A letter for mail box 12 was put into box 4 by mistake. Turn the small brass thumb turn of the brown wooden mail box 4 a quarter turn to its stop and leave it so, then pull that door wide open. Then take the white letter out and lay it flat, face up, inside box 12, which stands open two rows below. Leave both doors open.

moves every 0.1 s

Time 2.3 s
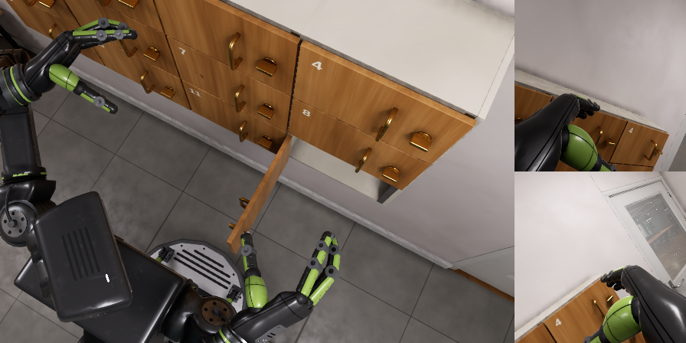C573 R506658275512514598593465494096t515488623i521606624m504606625r487607622l472604602e518709187 L442658342595525482473542413096t515512623i521394624m504394625r487393622l472396602e365715373

R500501500t500501500i500499500m500499500r500499500l500499500 L500501500
R504502503495498493500t500512501i500488501m500488500r500488500l500491505
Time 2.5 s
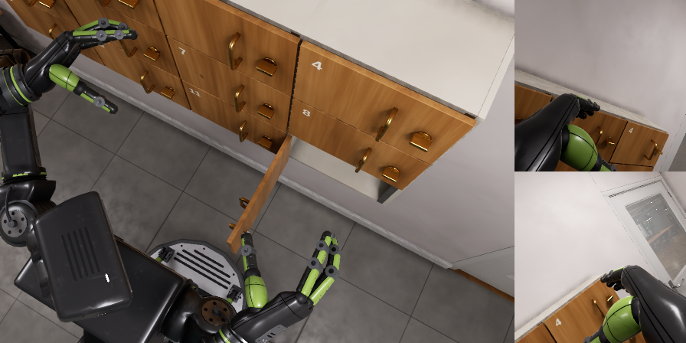C573 R506658275512514598593464494096t515489623i521604625m504606625r487606622l472603603e518709187 L442658342595525482473542413096t515512623i521394624m504394625r487393622l472396602e365715373

R510505507488496482500t500511501i500487501l500492504
R514506510484494476500t500514501i500487501m500488500r500489500
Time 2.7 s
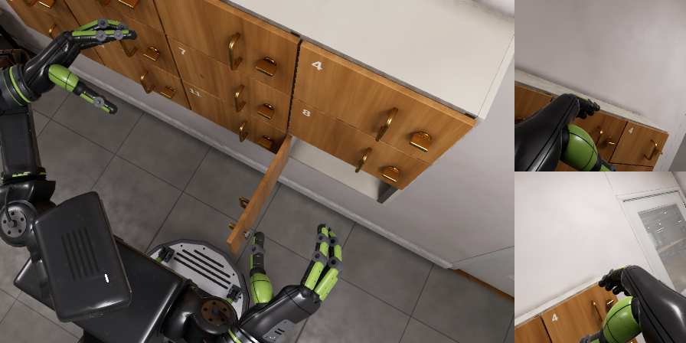C573 R509660277511523597586449503081t515499624i521593625m504595625r487596622l472596607e521712189 L442658342595525482473542413096t515512623i521394624m504394625r487393622l472396602e365715373

R516507511483494474500t500513500i500488500m500488500r500488500l501489503 L500501501
R515507511483494473500t500512500i500489500m500488500r500488500l500487502
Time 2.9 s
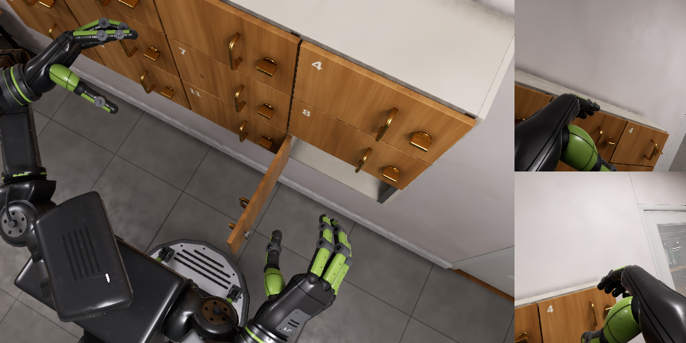C573 R512661279511534594574435514065t515507625i521586626m504588625r488589622l473588609e526715192 L442658342595525482473542413096t515512623i521394624m504394625r487393622l472396602e365715373

R514506511483494473500t500512500i500490500m500488500r500488500l500488501
R514506511483494473500t500511500i500489500m500488500r500488500l500492499
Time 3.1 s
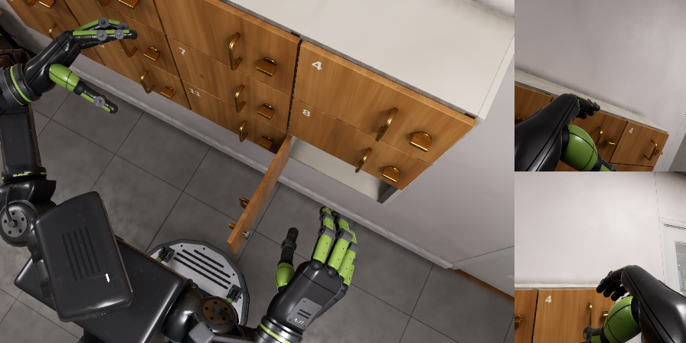C573 R516663282515543589559424527052t515513624i521580626m504581625r488581622l473580610e529718194 L442658342595525482473542413096t515512623i521394624m504394625r487393622l472396602e364715373

R514507511483494473500t500510500i500488500m500488500r500488500l500492499
R513507511483494473500t500509500i500494500m500495500r500495500l500496500
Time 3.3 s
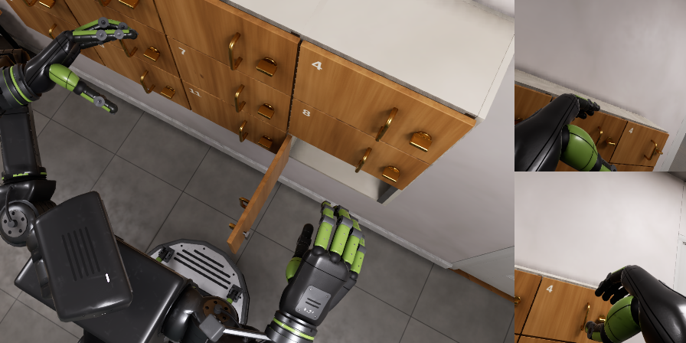C573 R519664284520551584542418540038t515520624i521572626m504573625r488574622l473576609e532719196 L442658342595525482473542413096t515512623i521394624m504394625r487393622l472396602e364715373

R512507511483494473500t500502500i500495500m500495500r500495500l500495500
R512507510485495472500t500503500m500497500
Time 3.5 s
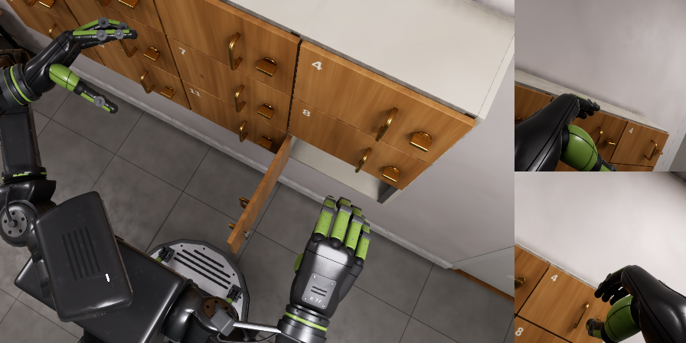C573 R522666286527556578523417552034t515522625i521570626m504572625r488572622l473574609e532719197 L442658342595525482473542413096t515512623i521394624m504394625r487393622l472396602e364715373

R512507509486495472500t500503499i500496499m500498499
R512508509487495471500t501514497i500492498m500496499
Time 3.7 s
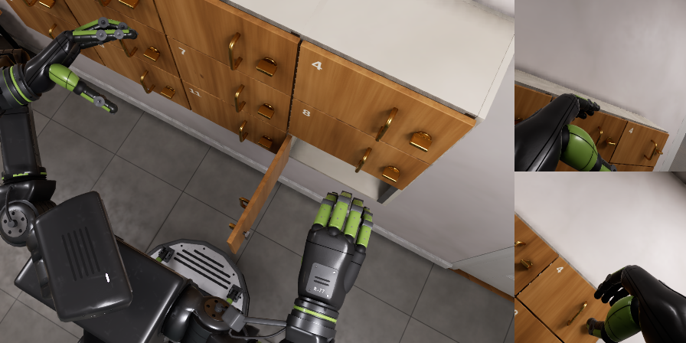C573 R525667288536558573503421561030t515524624i521568625m504570625r488570622l473572609e533719198 L442658342595525482473542413096t515512623i521394624m504394625r487393622l472396602e364715373

R511508508488495470500t500501500i500501500m500499500
R510508507490495470500
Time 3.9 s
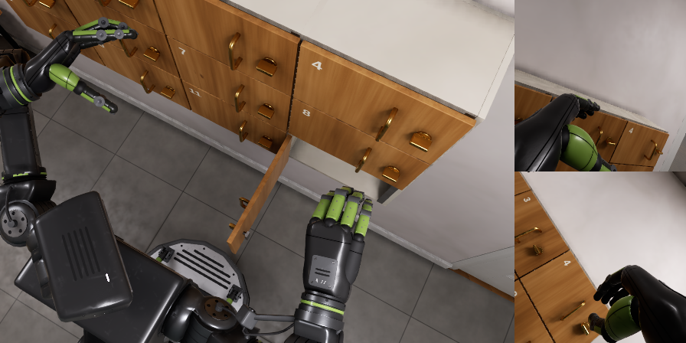C573 R528669289546555570484428567024t515529623i521567625m504569625r488570622l473572609e534719199 L442658342595525482473542413096t515512623i521394624m504394625r487393622l472396602e364715373

R510507506491495469500
R510508506492495469500i500501500
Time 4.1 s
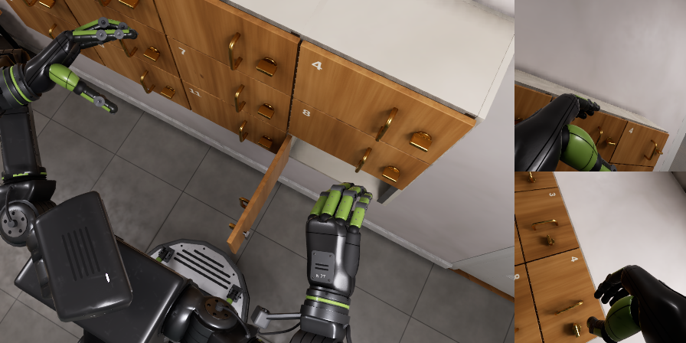C573 R530670290555547569465438570029t515525624i521569625m504569625r488570622l473572609e535721200 L442658342595525482473542413096t515512623i521394624m504394625r487393622l472396602e364715373

R510508506492495469500
R510509506492495469500
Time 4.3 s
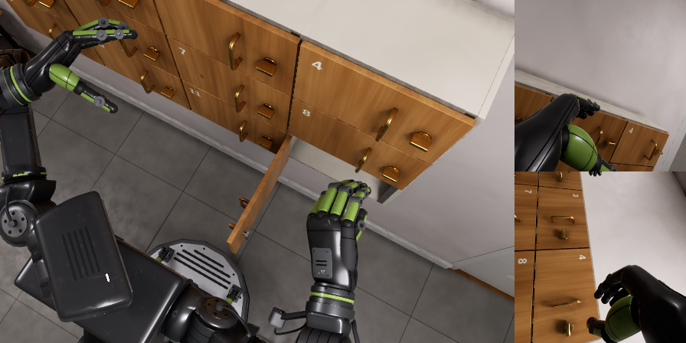C573 R532671292560540569453448572029t515525624i521569625m504569625r488570622l473572609e536723202 L442658342595525482473542413096t515512623i521394624m504394625r487393622l472396602e364715373

R510509506492495469500
R511509506492495469500
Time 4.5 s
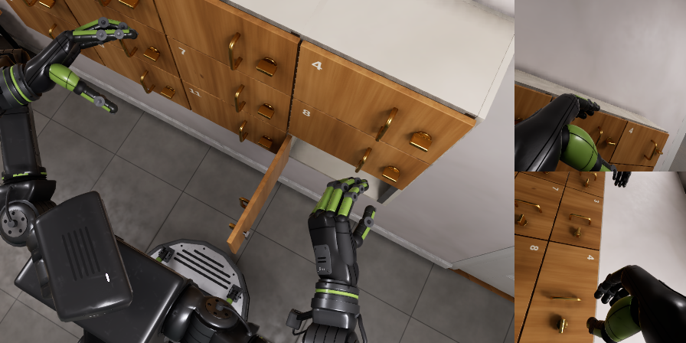C573 R536673293567527569438470572030t515524624i521569625m504569625r488570622l473572609e538725203 L442658342595525482473542413096t515512623i521394624m504394625r487393622l472396602e364715373

R511508505492495469500
R511508505492495469500
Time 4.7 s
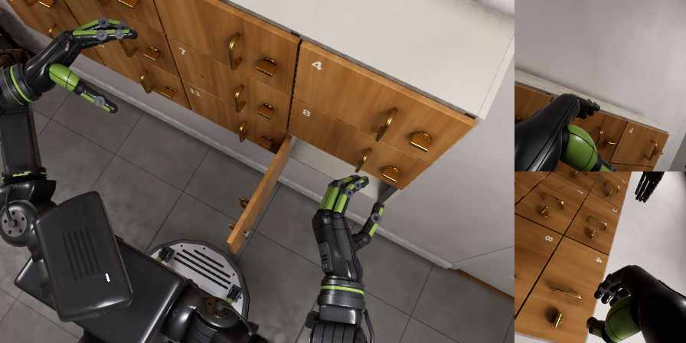C573 R538674294569519570432484571030t515524624i521569625m504569625r488570622l473572609e539727204 L442658342595525482473542413096t515512623i521394624m504394625r487393622l472396602e364715373

R512509506490495469500
R512509507488495471500
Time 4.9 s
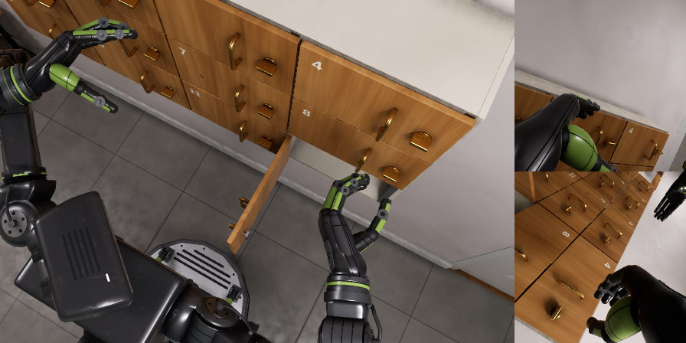C573 R541675296569505573427511568030t515524624i521569625m504569625r488570622l473572609e540728205 L442658342595525482473542413096t515512623i521394624m504394625r487393622l472396602e364715373

R512509507487495472500
R512509508485495472500
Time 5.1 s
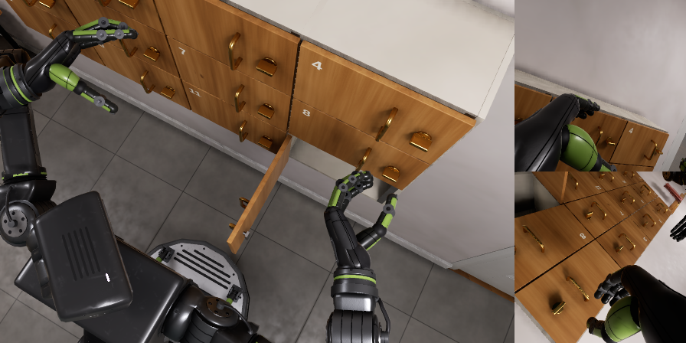C573 R544677298566499575429533563030t515524624i521569625m504569625r488570622l473572609e539726205 L442658342595525482473542413096t515512623i521394624m504394625r487393622l472396602e364715373

R512509509484495472500
R513509509483495473500
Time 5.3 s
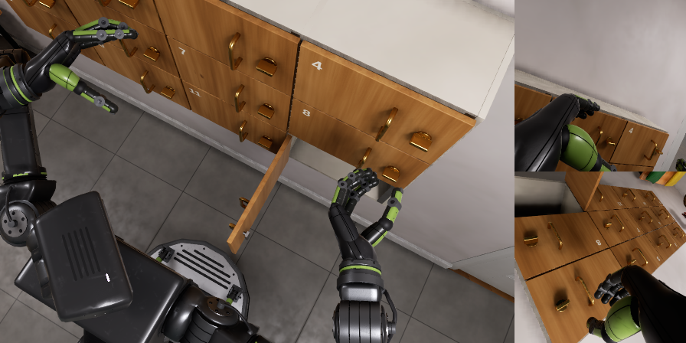C573 R546678299563496577434549557030t515524624i521569625m504569625r488570622l473572609e538723204 L442658342595525482473542413096t515512623i521394624m504394625r487393622l472396602e364715373

R513509509482496474500
R513508510481496474500
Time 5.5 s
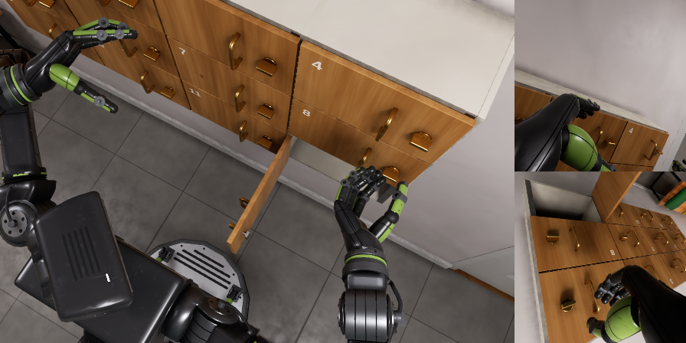C573 R549680302559494581447572544030t515524624i521569625m504569625r488570622l473572609e536718203 L442658342595525482473542413096t515512623i521394624m504394625r487393622l472396602e364715373

R513508510481496474500e493475504
R513509510481496474500
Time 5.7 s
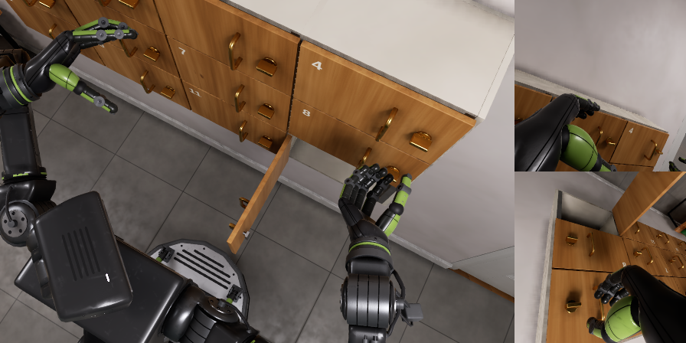C573 R552682303556495583457584534030t515524624i521569625m504569625r488570622l473572609e535712204 L442658342595525482473542413096t515512623i521394624m504394625r487393622l472396602e364715373

R513509509481497474500
R512508509481497474500
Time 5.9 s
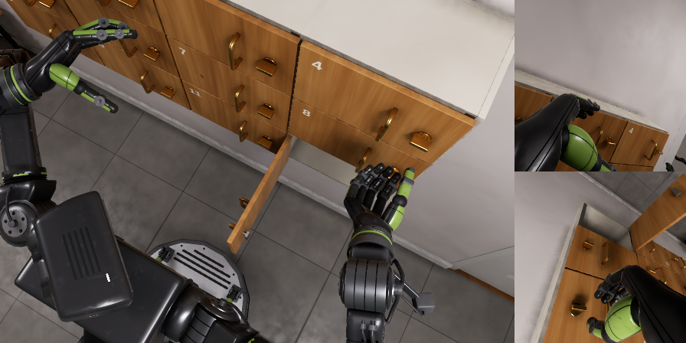C573 R555684306553496585474594520030t515524624i521569625m504569625r488570622l473572609e533708205 L442658342595525482473542413096t515512623i521394624m504394625r487393622l472396602e364715373

R512508510481496474500
R509506507486497481500
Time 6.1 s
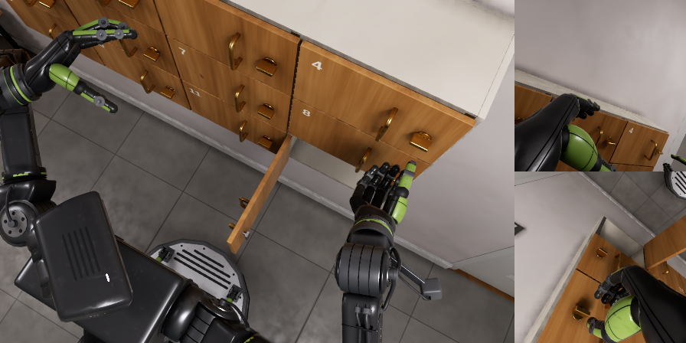C573 R558686308549500587496600503030t515524624i521569625m504569625r488570622l473572609e532703207 L442658342595525482473542413096t515512623i521394624m504394625r487393622l472396602e364715373

R504503503494499491500
hold
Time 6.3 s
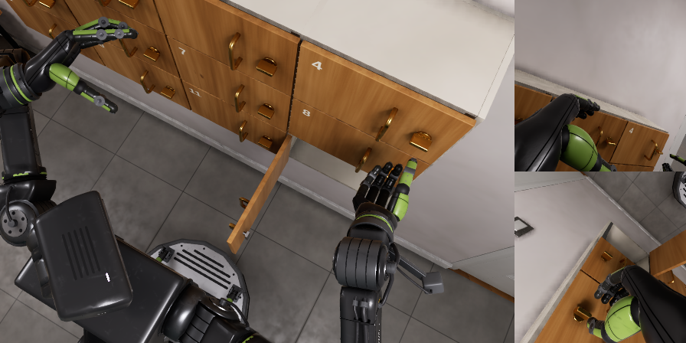C573 R558686309548500588501600500030t515524624i521569625m504569625r488570622l473572609e531702207 L442658343595525482473542413096t515512623i521394624m504394625r487393622l472396602e364715373

hold
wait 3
R498501499
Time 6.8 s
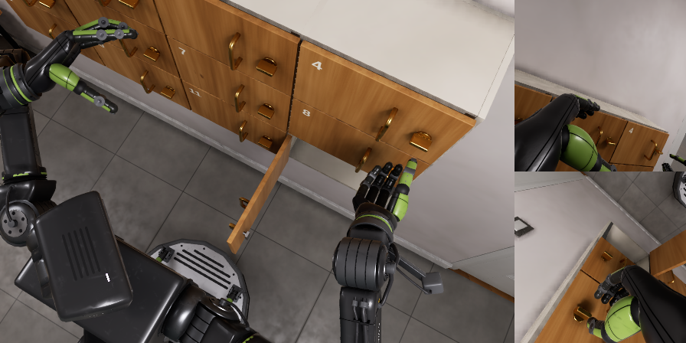C573 R558686309549500587500600500030t515524624i521569625m504569625r488570622l473572609e531702207 L442658342595525482473542413096t515512623i521394624m504394625r487393622l472396602e364715373

hold
hold
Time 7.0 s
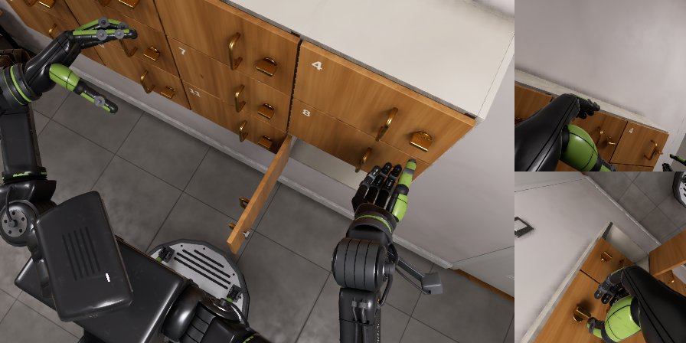C573 R558686309549500587500600500030t515524624i521569625m504569625r488570622l473572609e531702207 L442658342595525482473542413096t515512623i521394624m504394625r487393622l472396602e364715373

R500501502
R504502510
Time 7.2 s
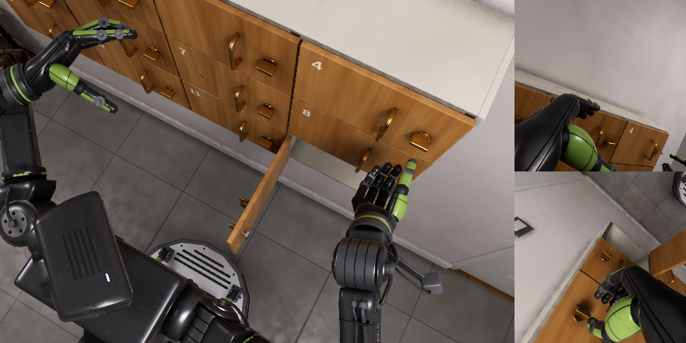C573 R558686309549500587500600500030t515524624i521569625m504569625r488570622l473572609e531702207 L442658342595525482473542413096t515512623i521394624m504394625r487393622l472396602e364715373

R508502519
R510501521500500501500
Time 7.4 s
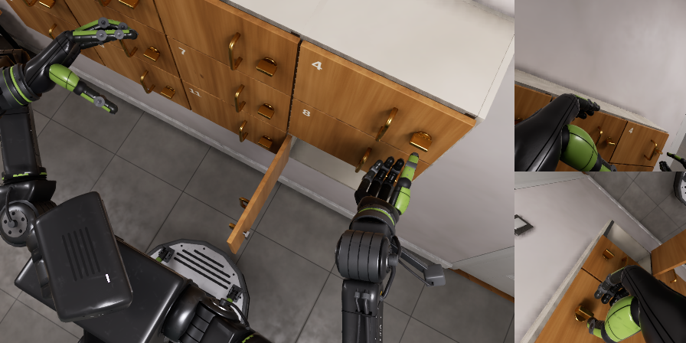C573 R560686313549500587500600500030t515524624i521569625m504569625r488570622l473572609e531699210 L442658342595525482473542413096t515512623i521394624m504394625r487393622l472396602e364715373

R509500518
R508500515500500500500
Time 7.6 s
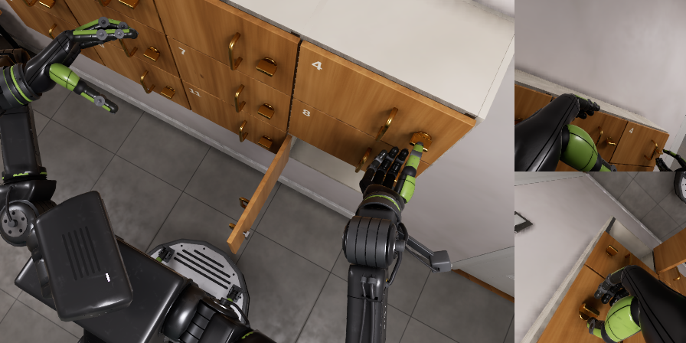C573 R562686317549500587499600500030t515524624i521569625m504569625r488570622l473572609e531697212 L442658343595525482473542413096t515512623i521394624m504394625r487393622l472396602e364715373

R507501513
R504501508
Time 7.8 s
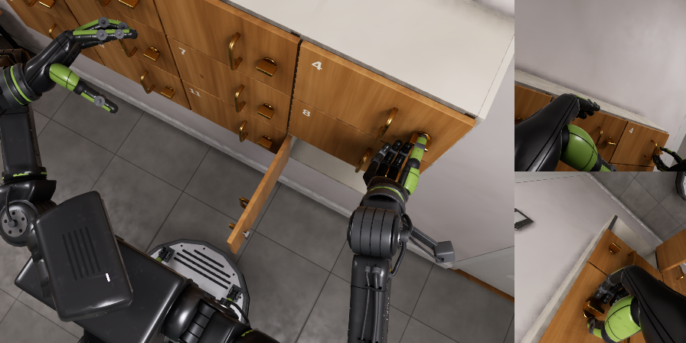C573 R564686319549500587499600500030t515524624i521569625m504569625r488570622l473572609e531695215 L442658342595525482473542413096t515512623i521394624m504394625r487393622l472396602e364715373

hold
hold
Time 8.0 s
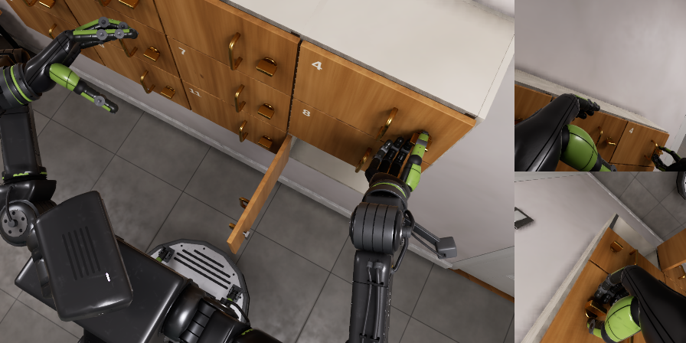C573 R565686321549500587499600500030t515524624i521569625m504569625r488570622l473572609e531694215 L442658343595525482473542413096t515512623i521394624m504394625r487393622l472396602e364715373

hold
hold
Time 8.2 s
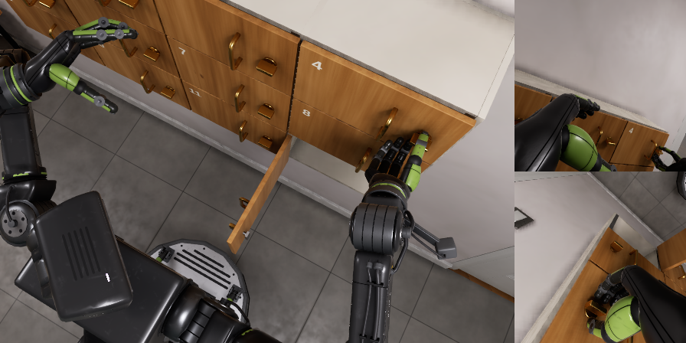C573 R564686321549500587499600500030t515524624i521569625m504569625r488570622l473572609e531695215 L442658342595525482473542413096t515512623i521394624m504394625r487393622l472396602e364715373

Rt500505500i500495500m500495500r500494500l500495500
hold
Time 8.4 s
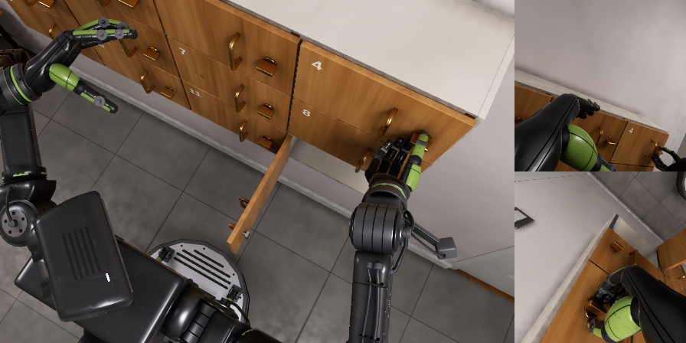C573 R564686321549500587499600500025t515527624i521567625m504567625r488567622l473570609e531695215 L442658342595525482473542413096t515512623i521394624m504394625r487393622l472396602e364715373

Rt500505500i500495500m500495500r500494500l500495500
Rt500504500i500495500m500495500r500494500l500495500
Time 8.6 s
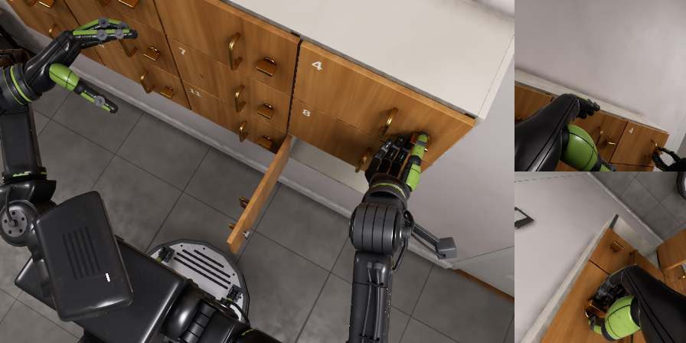C573 R564686321549500587499600500020t515529624i521564625m504564625r488564622l473567609e531695215 L442658342595525482473542413096t515512623i521394624m504394625r487393622l472396602e364715373

Rt500504500i500495500m500495500r500494500l500495500
Rt500504500i500495500m500495500r500494500l500495500
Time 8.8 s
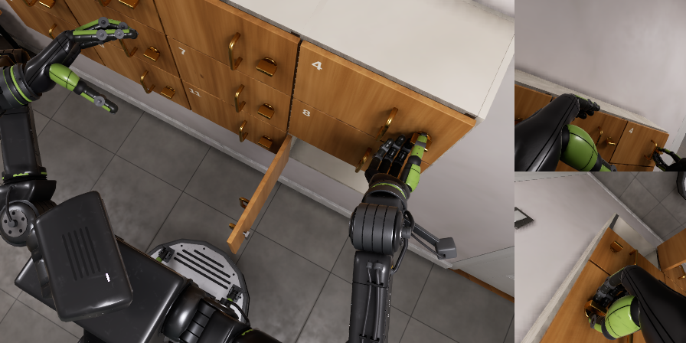C573 R564686321549500587499600500013t515532624i521560625m504560625r488560622l473563609e531695215 L442658342595525482473542413096t515512623i521394624m504394625r487393622l472396602e364715373

Rt500504500i500495500m500495500r500494500l500495500
Rt500504500i500495500m500495500r500494500l500495500
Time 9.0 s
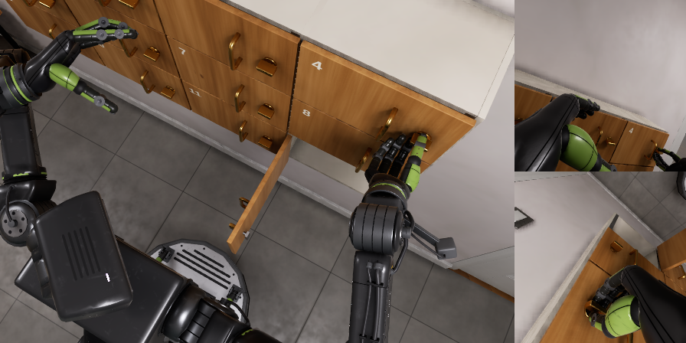C573 R564686321549500587500600500009t515533625i521557626m504557625r487556622l472560609e531695215 L442658342595525482473542413096t515512623i521394624m504394625r487393622l472396602e364715373

Rt500499500i500495500m500495500r500494500l500495500
Rt500499500i500494500m500499500l500495500
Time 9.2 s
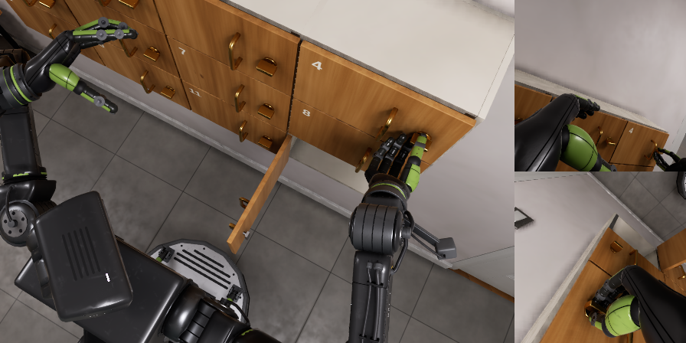C573 R564686321549500587499600500008t515533625i521556626m504556626r487552622l472557609e531695215 L442658342595525482473542413096t515512623i521394624m504394625r487393622l472396602e364715373

Rt501514495i499494497m500497498l500495500
Rt503529489i499488494m500494496l500496500
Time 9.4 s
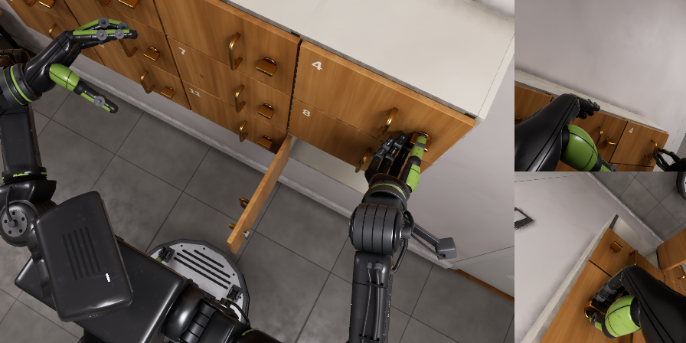C573 R565686321549500587499600500006t515534624i521555626m504556625r487551622l472554609e531695215 L442658342595525482473542413096t515512623i521394624m504394625r487393622l472396602e364715373

Rt505538482i499483491m501491495r500499500
Rt505535483i499482491m501490495
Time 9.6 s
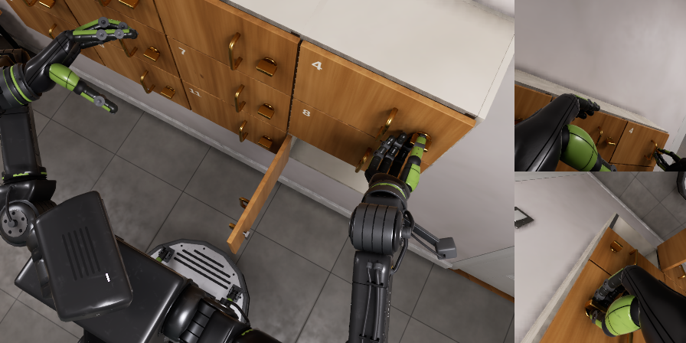C573 R564686321549500587500600500004t516536624i525555625m504556625r487551622l472553609e531695215 L442658342595525482473542413096t515512623i521394624m504394625r487393622l472396602e364715373

Rt504534483i497481491m501489495l500499500
Ri493481491
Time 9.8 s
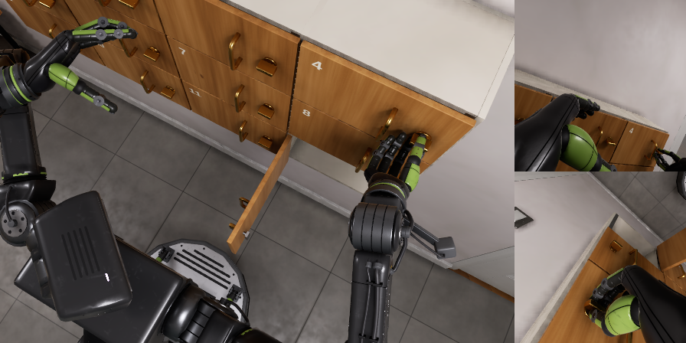C573 R564686321549500587499600500004t516537624i524555625m505556625r487550622l472552609e531694215 L442658343595525482473542413096t515512623i521394624m504394625r487393622l472396602e364715373

hold
R499502500501500502500
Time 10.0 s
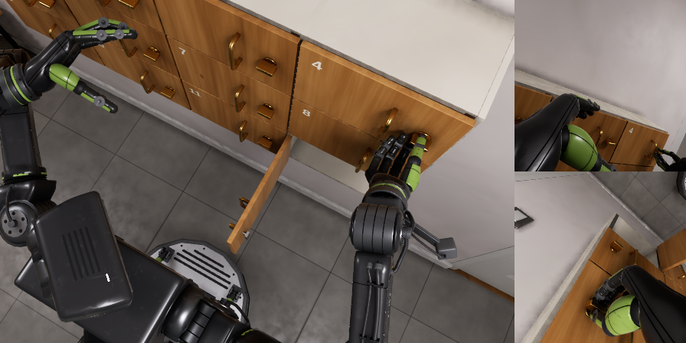C573 R564686321549500587499600500004t515537624i522555625m505556625r487550622l472552609e531694215 L442658342595525482473542413096t515512623i521394624m504394625r487393622l472396602e364715373

R499502500506500511500
R499502500512500521500
